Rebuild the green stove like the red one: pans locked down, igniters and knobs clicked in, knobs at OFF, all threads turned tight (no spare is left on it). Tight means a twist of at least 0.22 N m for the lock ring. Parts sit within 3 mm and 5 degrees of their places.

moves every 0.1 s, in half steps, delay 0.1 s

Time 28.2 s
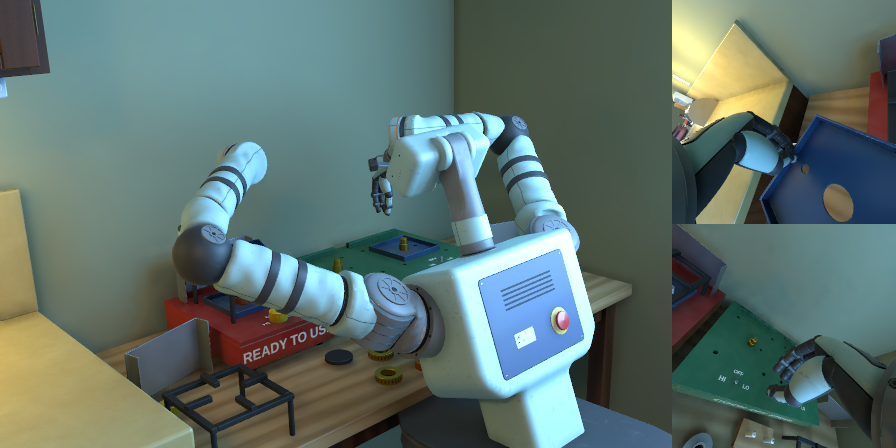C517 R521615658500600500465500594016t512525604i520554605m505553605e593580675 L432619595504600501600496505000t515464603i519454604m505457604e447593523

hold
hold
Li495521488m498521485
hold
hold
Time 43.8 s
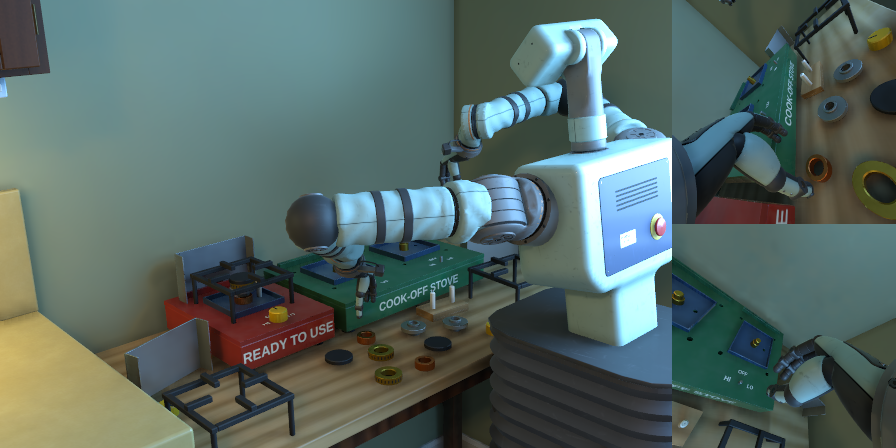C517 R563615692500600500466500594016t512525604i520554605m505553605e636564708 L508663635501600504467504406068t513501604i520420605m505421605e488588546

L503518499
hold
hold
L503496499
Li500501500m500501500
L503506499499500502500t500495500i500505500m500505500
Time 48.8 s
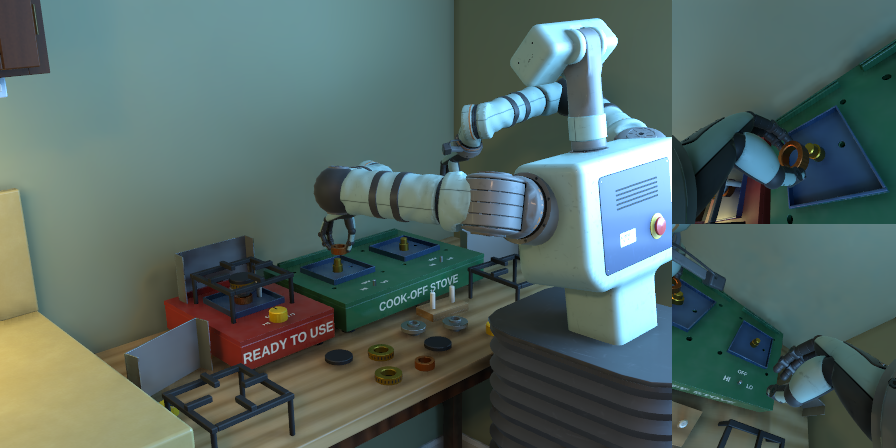C517 R563615692500600500466500594016t512525604i520554605m505553605e636564707 L495645688497600501589503454033t513485604i521439606m506439605e499590604

L498510513502486501500
L501506503500494500500
L501500498500498500500
hold
hold
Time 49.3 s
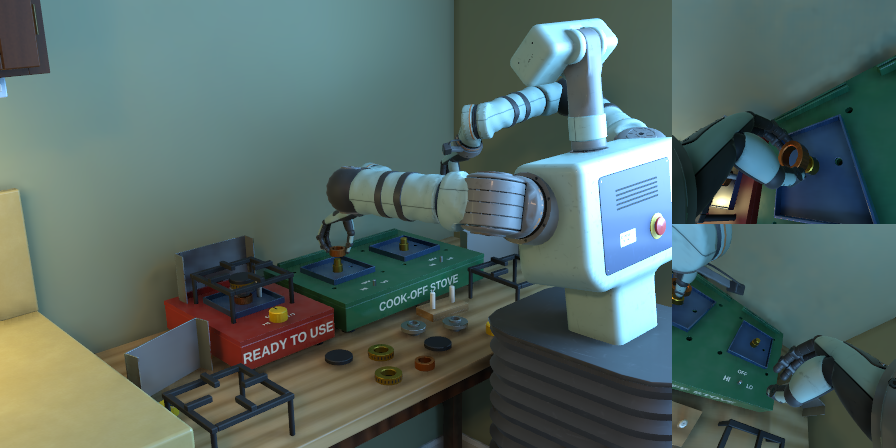C517 R563615692500600500466500594016t512525604i520554605m505553605e636564707 L494648692497600501594504466033t513485604i521439606m506439605e503591610

hold
hold
L501498496
hold
L499496497
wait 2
L502496497
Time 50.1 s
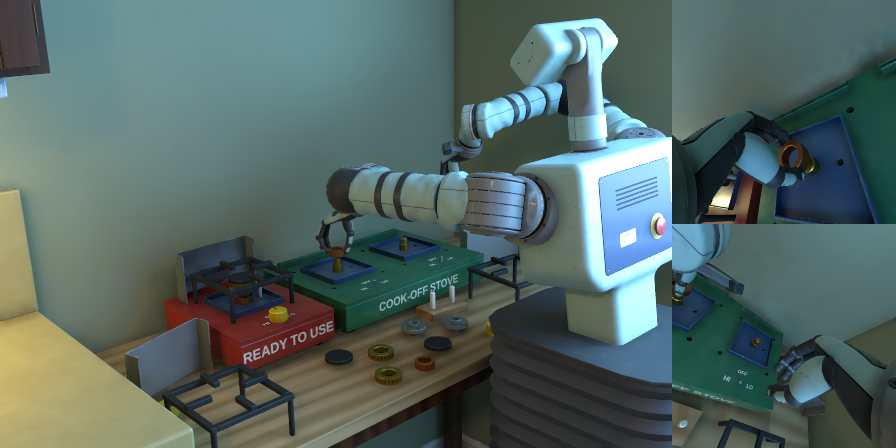C517 R563615692500600500466500594016t512525604i520554605m505553605e636564707 L494648692497600501594504466033t513485604i521439606m506439605e503592610

L502500497
L501508496
L501510496
L501510498
L501512498
L502516497
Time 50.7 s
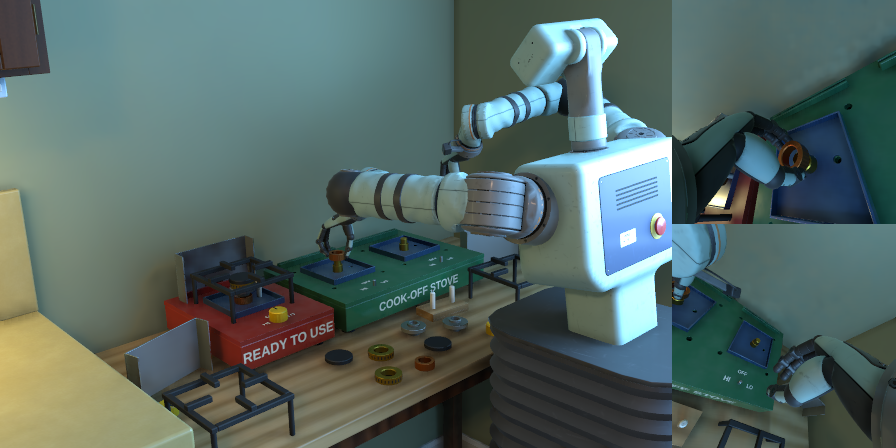C517 R563615692500600500466500594016t512525604i520554605m505553605e636564707 L494651692497600501594504466033t513485604i521439606m506439605e503593610

L502518497
L501518498
L501516498
L502510497
L502504497
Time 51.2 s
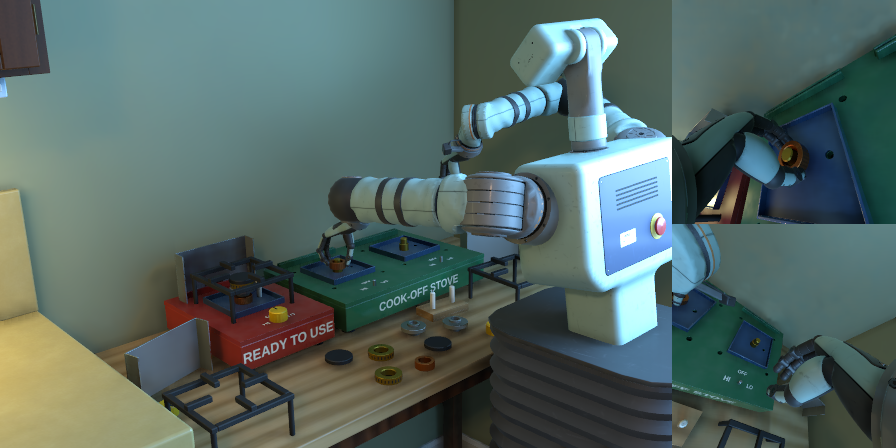C517 R563615692500600500466500594016t512525604i520554605m505553605e636564707 L494656692497600501594504466033t513485604i521439606m506439605e504596611

hold
Lt503481496i498511497m499510497
hold
hold
L501498498500542500500
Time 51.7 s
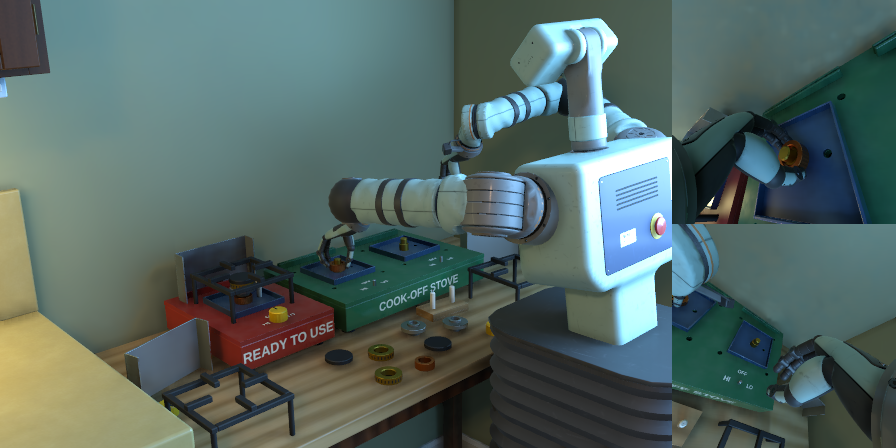C517 R563615692500600500466500594016t512525604i520554605m505553605e636564707 L494657692497600501594504466033t514484604i520439605m505439605e504597611

L501498498500582500500e459498446
L501498496500596500500
L502498497500598500500t500481496m501509498
L501496498501596498500
L504498498501594498500
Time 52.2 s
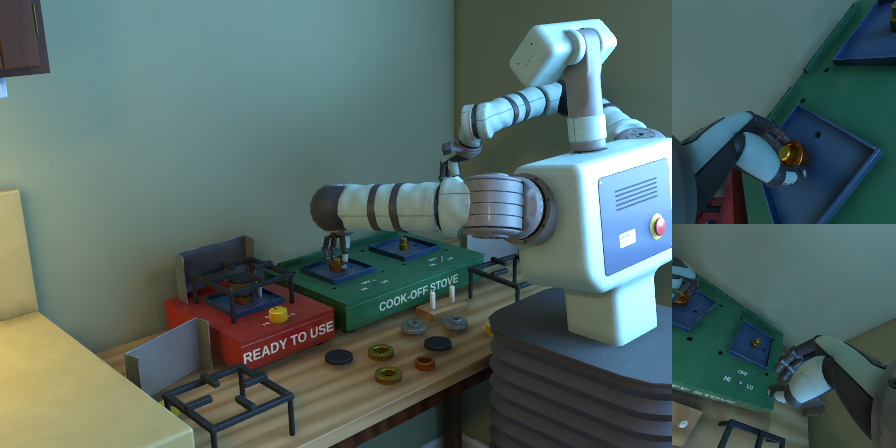C517 R563615692500600500466500594016t512525604i520554605m505553605e636564707 L494657692498600502544503410033t515484604i520438605m505439605e496597598

L504498498500592500500
L501496498500588500500
L501496498501560498500
L502496497503526499500t499481496m500510497
hold
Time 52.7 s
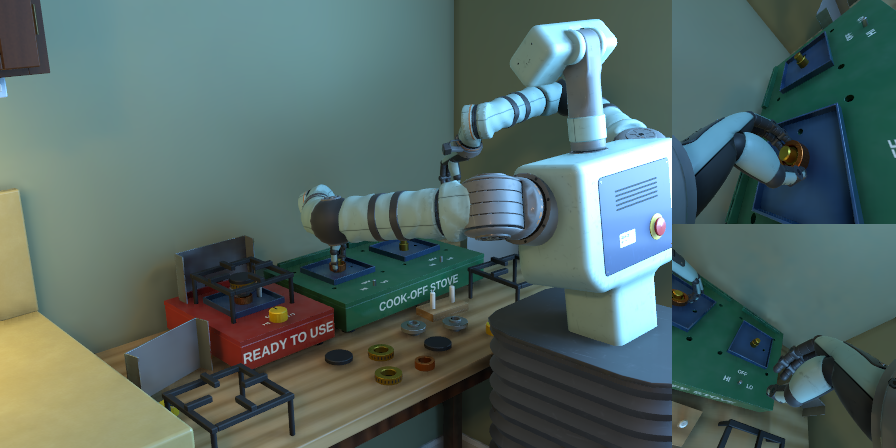C517 R563615692500600500466500594016t512525604i520554605m505553605e636564707 L494657692501600503475503403033t514484605i520439605m505439606e495602597

L502496497500500500500
L502498497t500484496i499510498m500508497
L504498498497500501500t500493499i499504499m500504499
L507500500493500503500t501500500i500499500m500499500
L507500500491500503500t501501500
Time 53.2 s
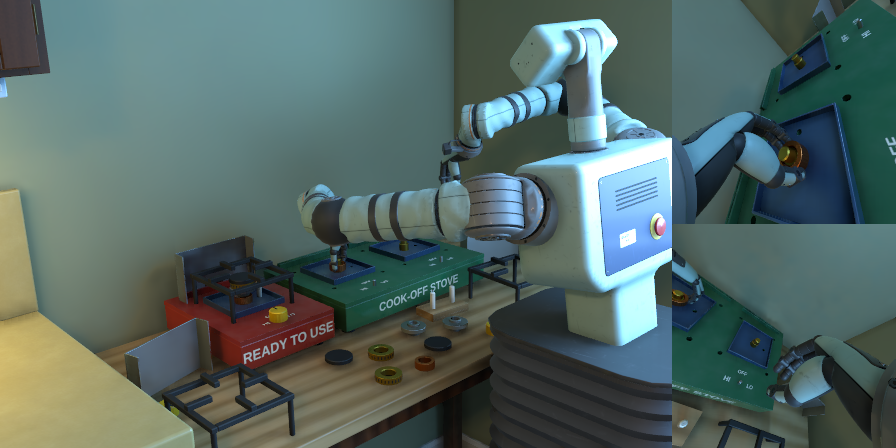C517 R563615692500600500466500594016t512525604i520554605m505553605e636564707 L494657692500600502474502403034t513485605i520439605m505438605e496603597

L506498499490498500500t501501500i500498500m500498500
L504496501492488502500t501502500i500497500m500498500
L501494498492474502500t500504500i500495500m500495500
L486492495492466502500t500510500i500490500m500490500
L471492493492464502500t499513500i500486500m500486500
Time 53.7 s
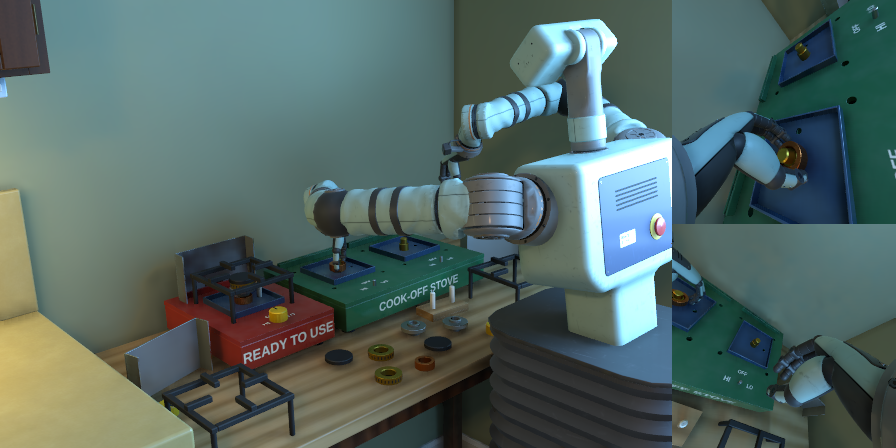C517 R563615692500600500466500594016t512525604i520554605m505553605e636564707 L494657692499600493487493401042t513489605i520434605m505434606e497600600

L465494476490466500500t500516500i500483500m500484500
L467494456490466500500t500516499i500486500m500483500
L486494447493466500500m500488499e480468465
L512494447498466499500i500495499
L525494481500464500500
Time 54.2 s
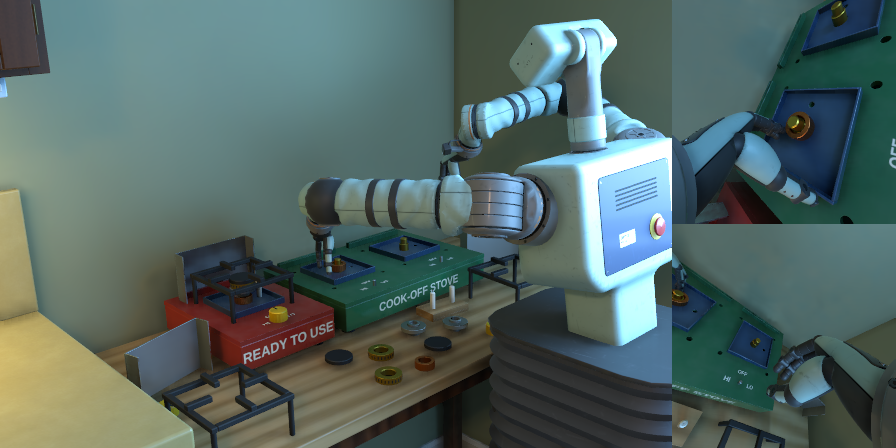C517 R563615692500600500466500594016t512525604i520554605m505553605e636564707 L488656682503599486521486403081t513509603i520413605m505412605e494593595

L530496523500464500500
L536498539500466500500
L544496535500466500500
L548496525500464500500
L550494519500464500500
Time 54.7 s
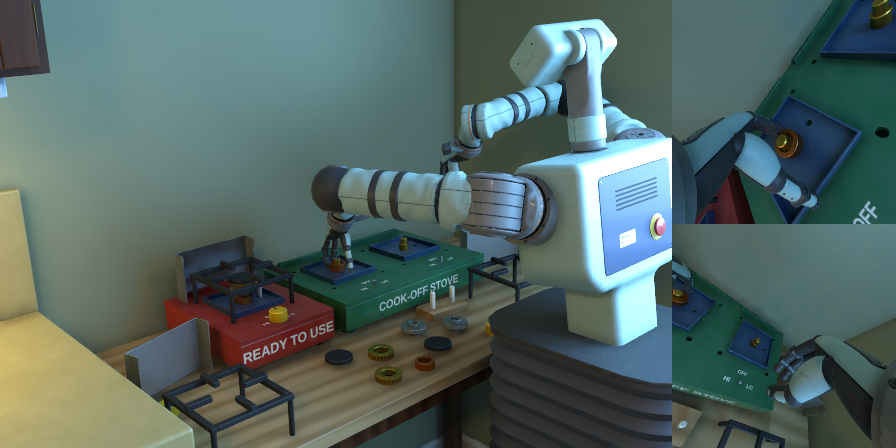C517 R563615693500600500466500594016t512525604i520554605m505553605e636564707 L497656688507599488552486416081t513510603i520411604m505410605e496589601

L553496504500466500500
L554496491500466500500
L540496477500464500500
L522496464500464500500m499505502
L504496462500464500500m496506502
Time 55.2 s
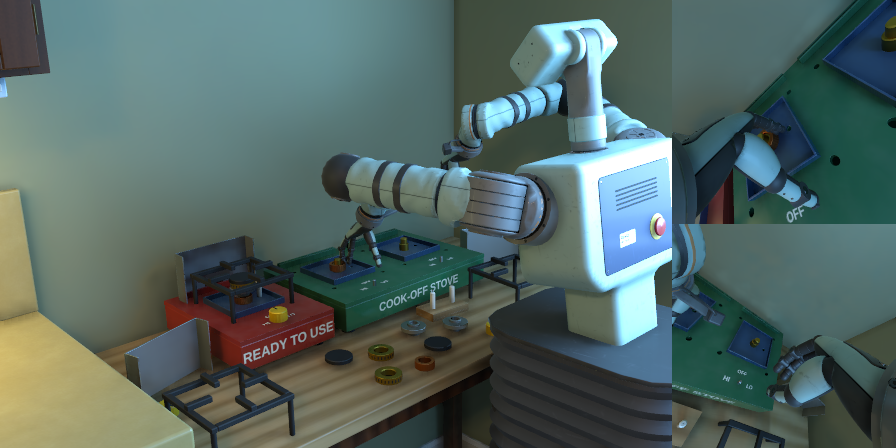C517 R563615693500600500466500594016t512525604i520554605m505553605e636564707 L510656687511599491576486437081t513511603i520411604m510407604e501585608

L490496464500462500500m493505502e503484502
L475498473498462499500m493500500
L466500486499464497500m495497500
L461500505498476499500i499496498m500498499
L457500521i499491497m501498499
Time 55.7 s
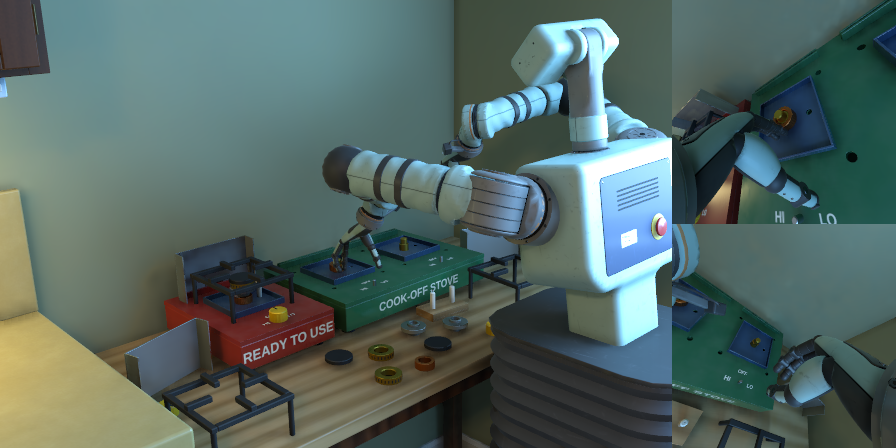C517 R563615692500600501466500594016t512525604i520554605m505553605e635564707 L506656681513599495592486464081t513511603i519421607m503412606e502581608

L470500537500498500500i502485495m502498499
L493498549i506484495m501499500
L516498555i508488496
L531498547i507496498
L542494526i503501501
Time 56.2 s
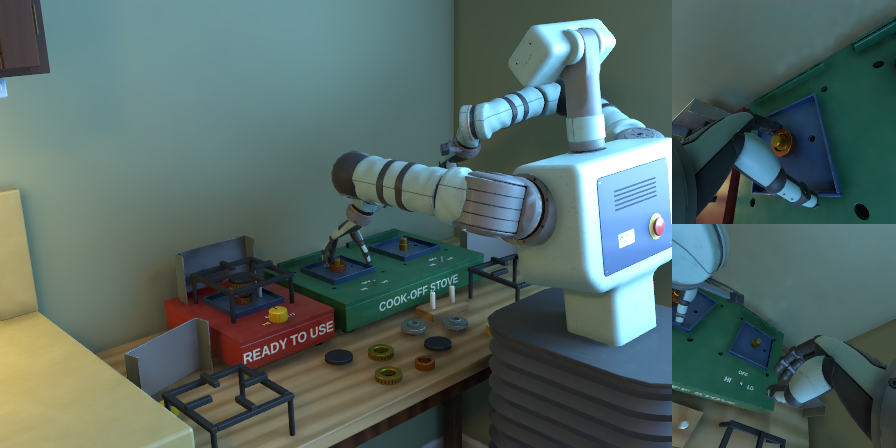C517 R562616693500600500466500594016t512525604i520554605m505553605e635564707 L502656692513599495593486467081t513511603i520405602m504407605e507585614

L551492503i500505502m501505501
L543494479i499505502m500508502
L528496459m498509502
L508498450m496508502
L489498449m496504500
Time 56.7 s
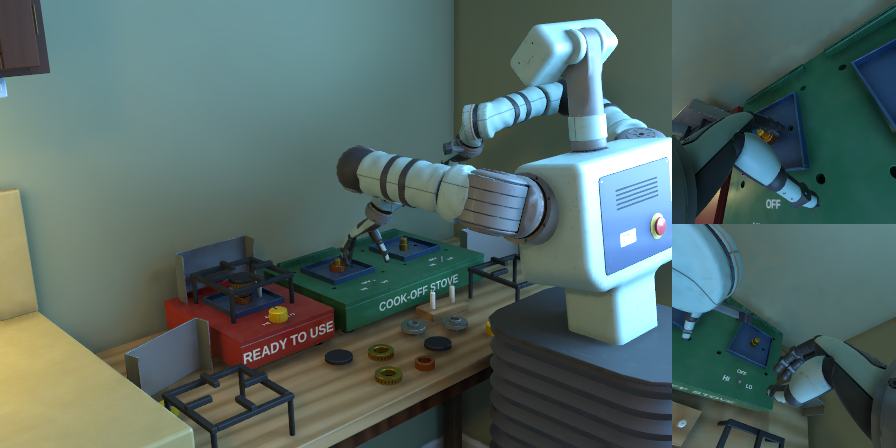C517 R564615693500600500466500594016t512525604i520554605m505553605e636564707 L512656689513599495593487466081t513511603i521411604m509413606e508583616

L472498456m496500499
L458498469m498497499
L452500492m499496500
L453500516i499490497m501496500
L468500536i502484496
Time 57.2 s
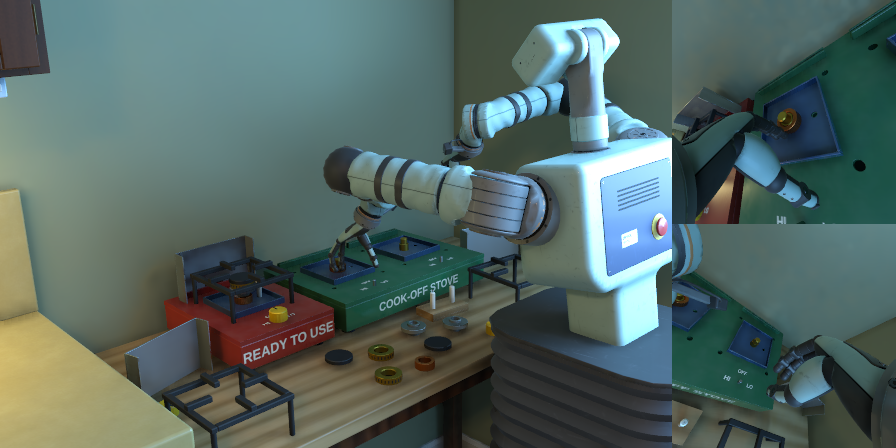C517 R563615692500600501466499594016t512525604i520554605m505553605e636564707 L504655682513599495593486466080t513511603i516424607m505412606e502582608

L492500550i504481494
L513498555i505488495
L528496548i504496498
L542494526i504500500e529502529
L553494504i502503501
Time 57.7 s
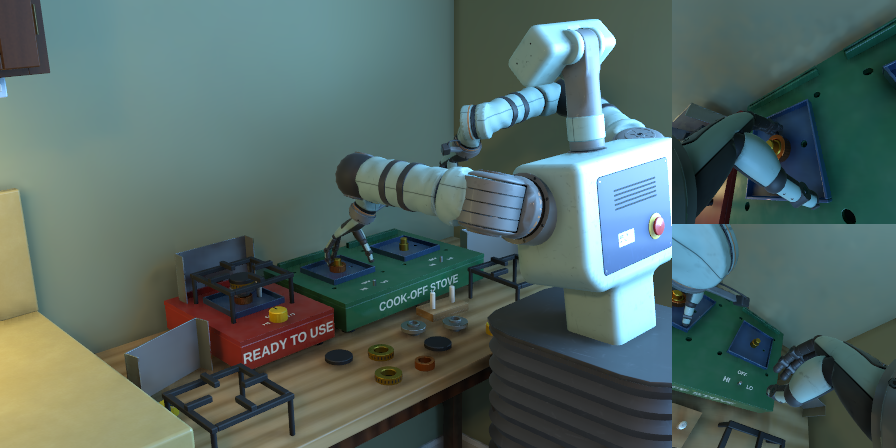C517 R563616693500600500466500594016t512525604i520554605m505553605e635564707 L504656694513599494593486467081t513511603i519407603m506407605e508586616

L543494479i500503501m499506501
L529498457m498507501
L509498448i500499500
L490498447
L472498456m496499500
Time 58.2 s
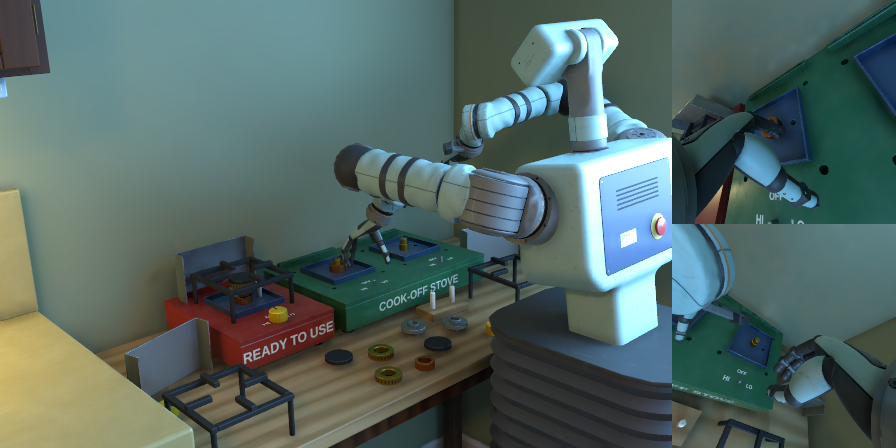C517 R564615693500600500466500594016t512525604i520554605m505553605e636564707 L512656686513599495593487466081t513511603i520412605m507414605e507582614

L459498467m498498500
L452498492m500498500
L450498517i499491497m501498500
L467500538i502486496
L491500552i505486496
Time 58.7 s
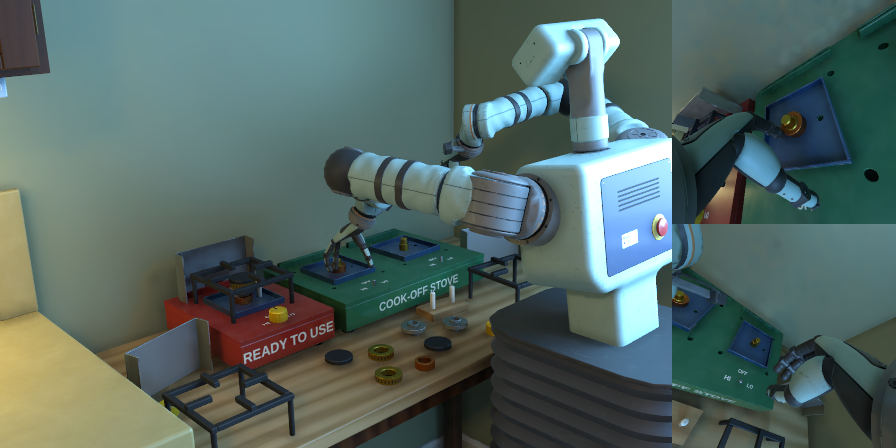C517 R563615692500600501466499594016t512525604i520554605m505553605e635564707 L501656683513599495593486467081t513511603i515417606m505411605e502582608

L492500550503502507500i506493497
L476502535506502516500i504498499
L479498517507502514500i501502501
L491496503i500503501
hold
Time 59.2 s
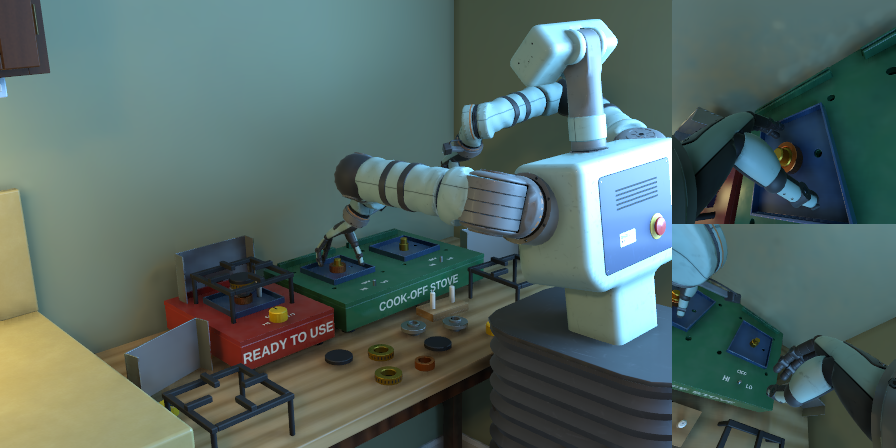C517 R563615693500600500466500594016t512525604i520554605m505553605e636564707 L496657693505600497594494466081t513511603i521409603m505411605e507586615

L499498497
Li499500500
hold
hold
L501498496501500503500t499498501i500502501
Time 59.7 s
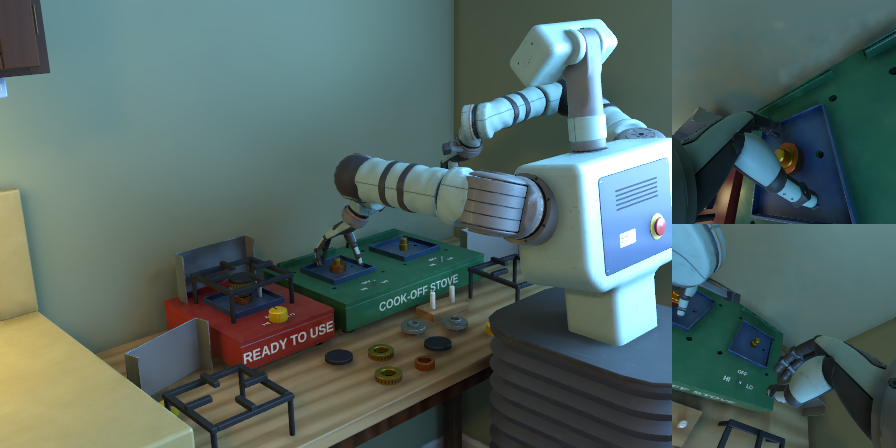C517 R563615692500600500466500594016t512525604i520554605m505553605e636564707 L496657693505600498594494466081t513511603i520410604m505411605e507587615

L497502491502498508500t499488502i500510501m500506500
L492504487504500512500t500483502i500515501m500511500
L494502491504500508500i500513500m500512500
Lt500490500i500510500m500512500
L502498497t500497500i500505500m500510500
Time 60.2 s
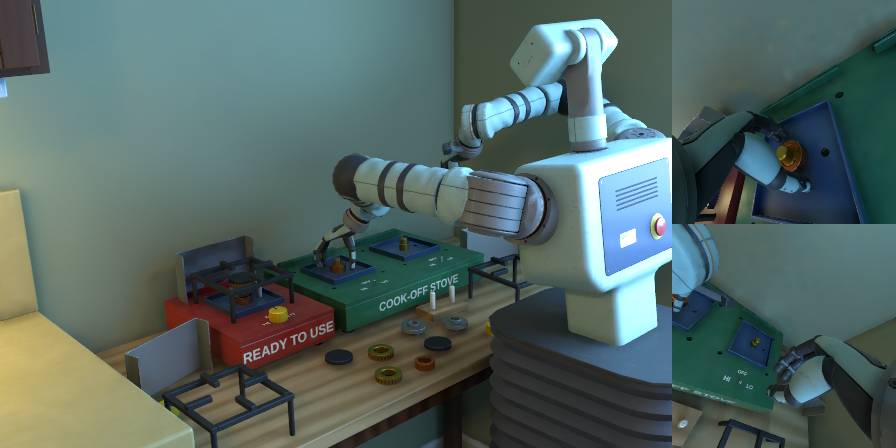C517 R563615692500600500466500594016t512525604i520554605m505553605e636564707 L494658692499600500594501466059t513495605i520425605m505422605e506586614

Lt500497500i500504500m500505500
Li500501500m500500499
Lt500492499i500503500m500502499
Lt500501500i500501500m500501500
Lt500494499i500504500m500505500
Lt500502500i500499500m500501501
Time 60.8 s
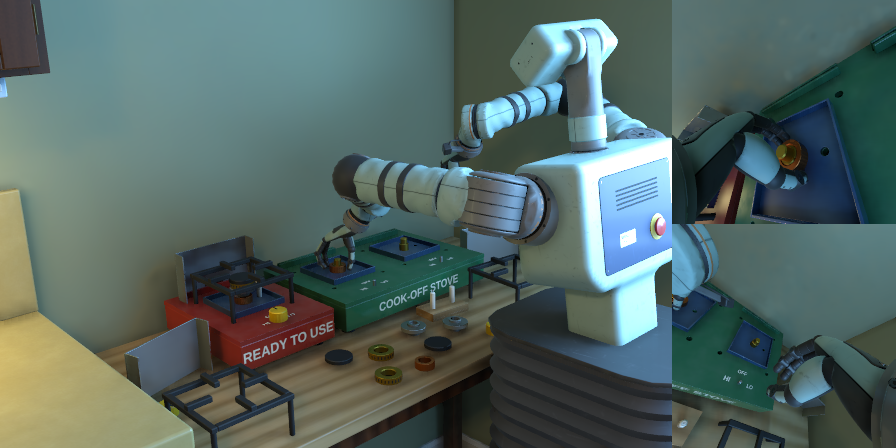C517 R563615692500600500466500594016t512525604i520554605m505553605e636564707 L494658692499600500594501466046t513489605i520431605m505429605e506586614

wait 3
Lt500501500
hold
Lt500497500i500503500m500503500
L501496498501500503500t500495500i500505500m500505500
Lm500505500
Lt500495500i500505500m500506500
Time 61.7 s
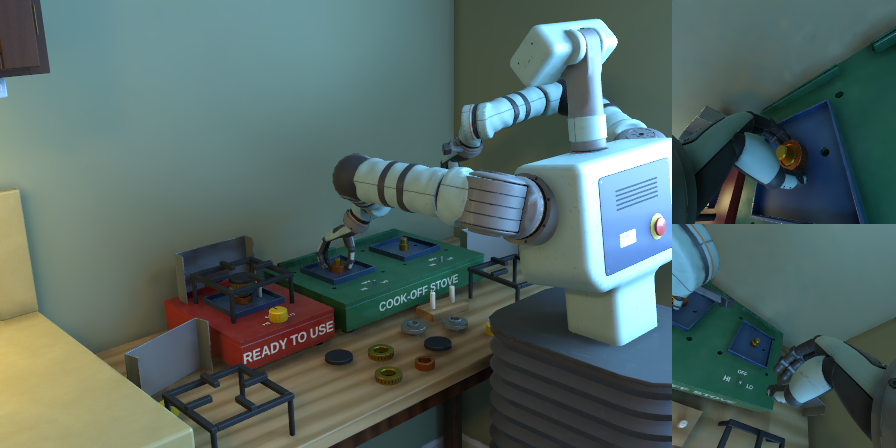C517 R563615692500600500466500594016t512525604i520554605m505553605e636564707 L494658692498600500594502466041t513488605i520434605m505434606e506586614

Lt500496500i500505500m500506500
Lt500499500i500505500m500503500
Lt500494499i500503499m500504498
Lt501479495i499509498m500510496
Lt503467489i498515496m500516494
Lt503464486i498517495m499518493
Lt503464486i498519495m499519493
Lm499520493
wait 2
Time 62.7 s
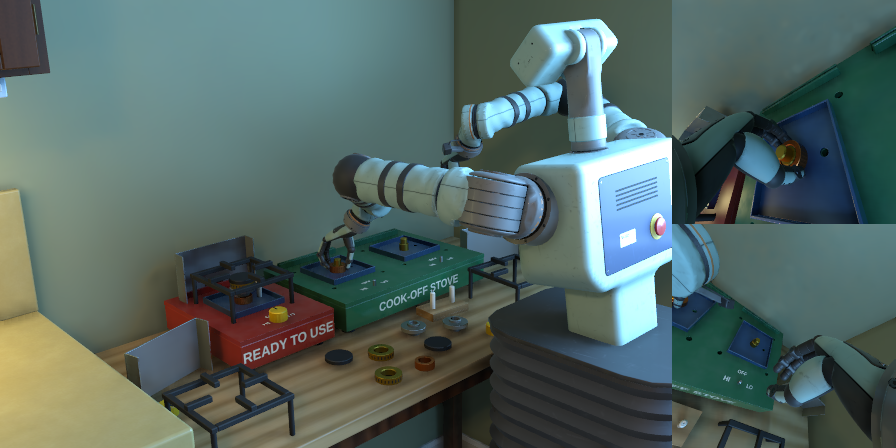C517 R563615692500600500466500594016t512525604i520554605m505553605e636564707 L494658692498600500594502466032t513483604i520438605m504439605e506586614

L501496496
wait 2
L499496497500518500500
L499496497500534500500e485494483
L501496496502538501500
L501496496502538501500
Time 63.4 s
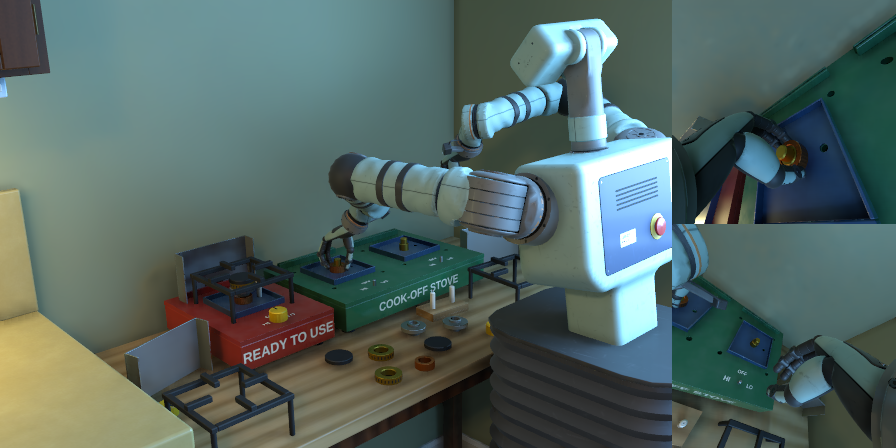C517 R563615692500600500466500594016t512525604i520554605m505553605e636564707 L494658692498600501587502452032t514483604i520438605m503439605e504585612

L499496497500538500500
L499496497500538500500
L501496496500538500500t501464485m501518493
L501496498500538500500
L501496498500538500500
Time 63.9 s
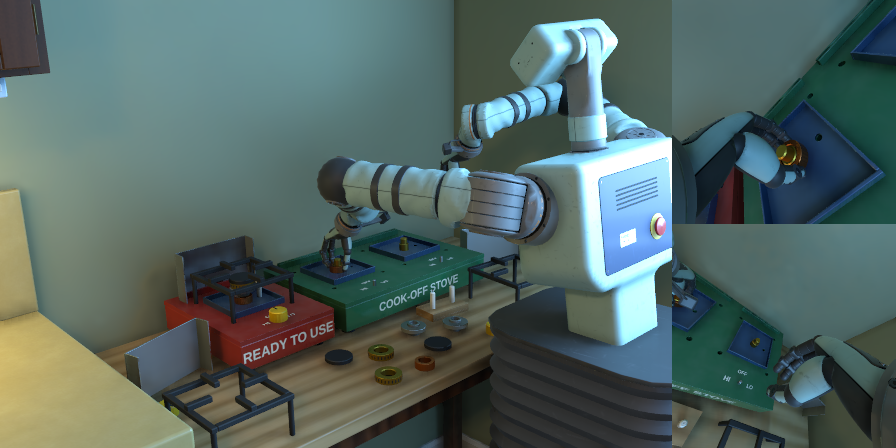C517 R563615692500600500466500594016t512525604i520554605m505553605e636564707 L494658692498600501565502424032t514483604i520438605m504439605e499586605

L501494496500538500500
L499496497500538500500
L501496498501538498500
L501496496503538499500
L501496498502538501500
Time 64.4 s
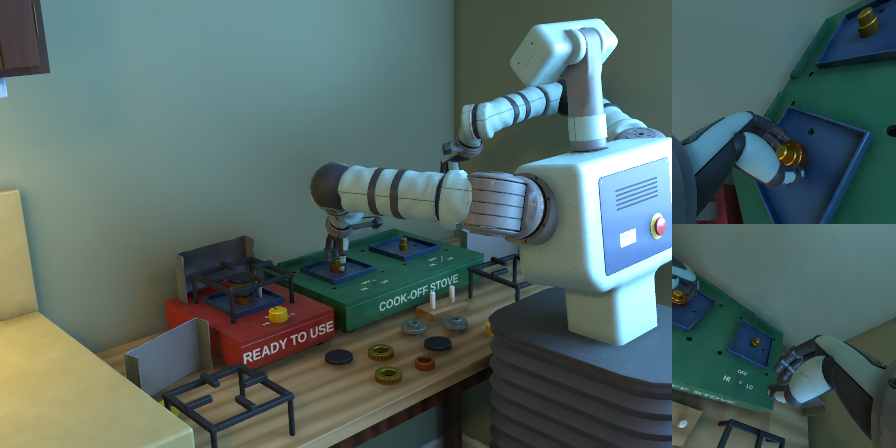C517 R563615692500600500466500594016t512525604i520554605m505553605e636564707 L494658692499600502533502406032t513483604i520438605m504439606e496587600

L501496498500538500500
L499496497500536500500
L501496498500536500500
L502496497500538500500
L502496497500538500500t501464485
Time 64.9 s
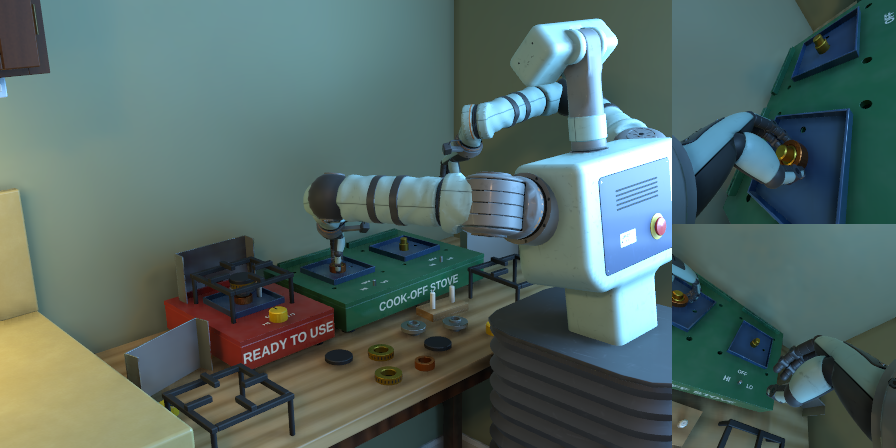C517 R563615692500600500466500594016t512525604i520554605m505553605e636564707 L494658692500600502498502400032t513483604i520438605m504439606e495591598

L501496498500536500500
L502496497500522500500
hold
hold
Lt501472491i498515497m501515495
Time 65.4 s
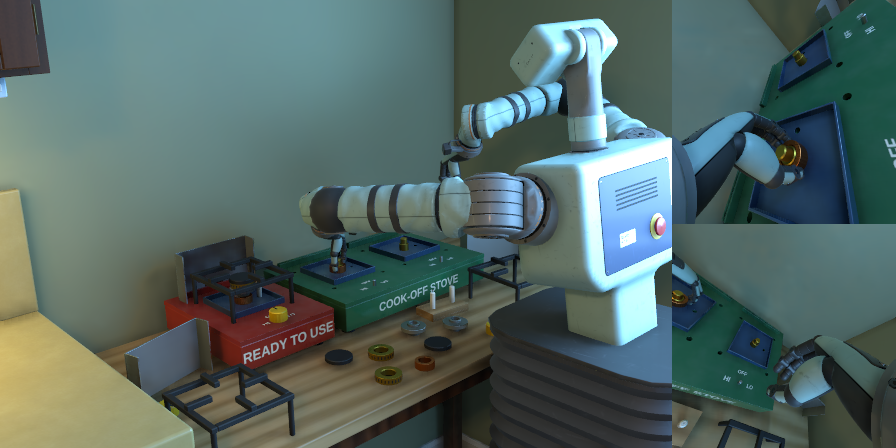C517 R563615692500600500466500594016t512525604i520554605m505553605e636564707 L494658692500600502478502403032t512483604i520438605m504438606e495598598

Lt500490498i499505499m501505499
L501494498t500501500i500499500m499500500
Lt500501500i500499500m499499500
Lt500501500i500498500m499499500
Lt500501500i500498500m500498500
Lt500506499i500495499m500495499
Lt501511499i500490500m501490499
Lt501508500i500492500m501493499
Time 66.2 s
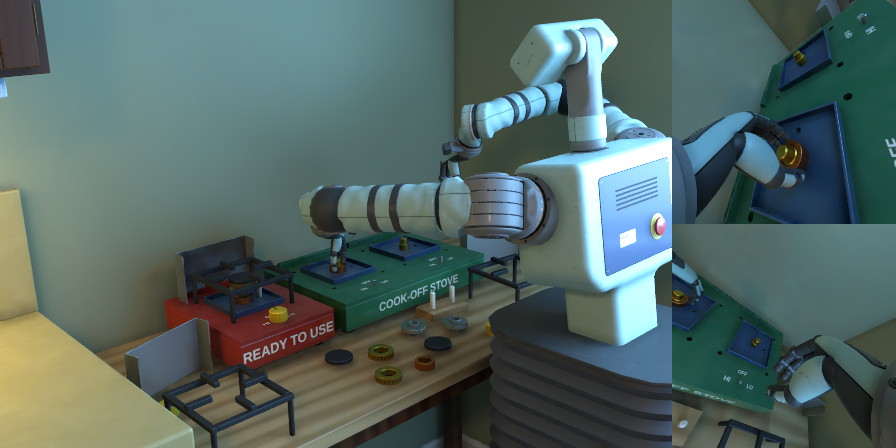C517 R563615692500600500466500594016t512525604i520554605m505553605e636564707 L494658692500600502478502403040t512487604i520434605m504434606e495597598

Lt501504500i500497500m501497500
Lt500500501
Lt500499500
hold
Lt500499500
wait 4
L503498499
hold
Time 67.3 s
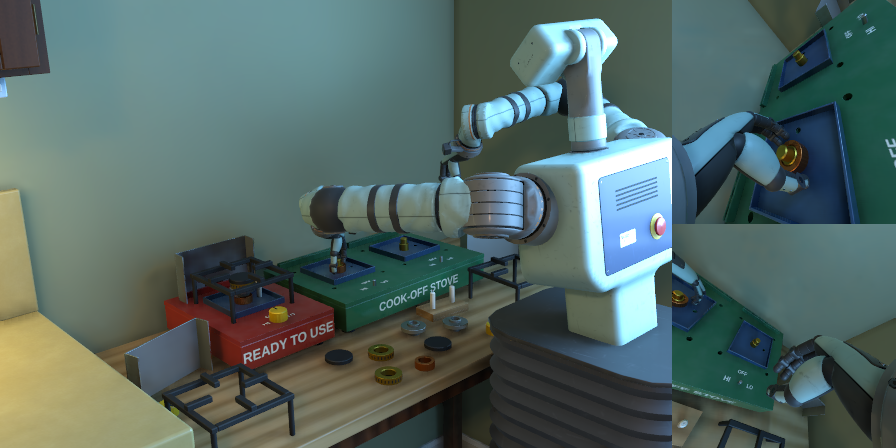C517 R563615692500600500466500594016t512525604i520554605m505553605e636564707 L494658692500600502478502403052t513493604i520428605m505428605e495597598

hold
hold
L502496497500468500500
L502496497500436500500e499440509
L504496498500426500500
L504496498500426500500
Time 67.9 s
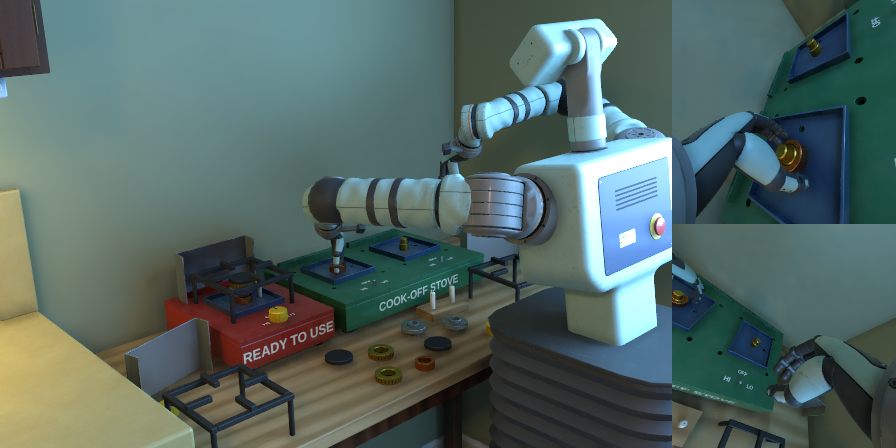C517 R563615692500600500466500594016t512525604i520554605m505553605e636564707 L494658692500600502502502400052t513493604i520428605m505428605e495591598

L503496499500424500500
L503496499502422501500
L501496498502422501500
L503496499500424500500
L503498499500424500500e542500555
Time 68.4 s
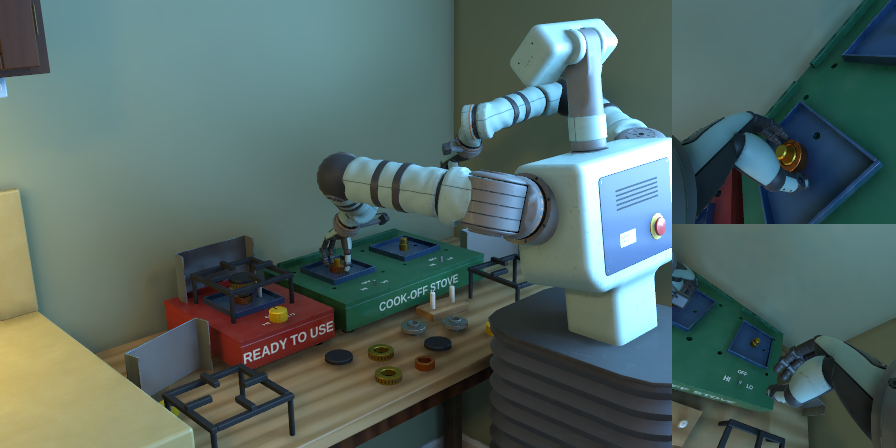C517 R563615692500600500466500594016t512525604i520554605m505553605e636564707 L494658692498600502567502426052t513493604i520428605m505428605e500583606

L503496499500428500500
L504496498500456500500
hold
hold
L501496496500498500500
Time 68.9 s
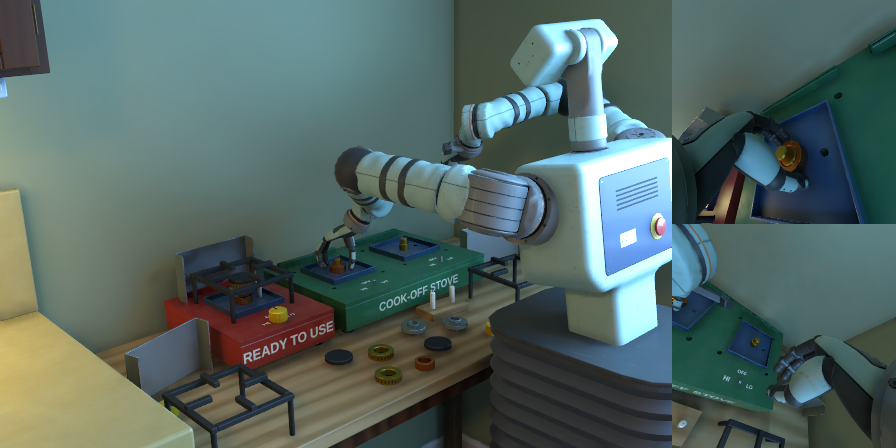C517 R563615693500600500466500594016t512525604i520554605m505553605e636564707 L494658692498600501594503465052t513493604i520428605m505428605e507583615

hold
hold
L503498499498500499500t500497500i500503500m500503500
L503500499t500495500i500505500m500505500
L501498498498500499500i500505500m500505500
